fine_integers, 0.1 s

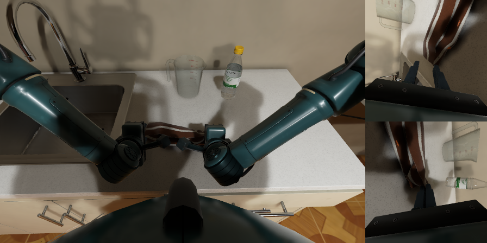R 445 -82 963, 81 0 -58, 58 0 81, 2. L 449 126 970, 82 -1 -57, -57 0 -82, 36. Base. Head 0 48. Camera 108 0 1403, 67 0 -74, 0 -100 0
44499,-8225,96252,16521,16470,8487,239,44921,12635,97016,-16373,16442,-8650,3609,0,0,0,16,8375

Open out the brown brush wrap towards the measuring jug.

44393,-8225,96043,16461,16411,8547,1739,44924,12633,97016,-16373,16446,-8645,3609,22,22,0,20,8358
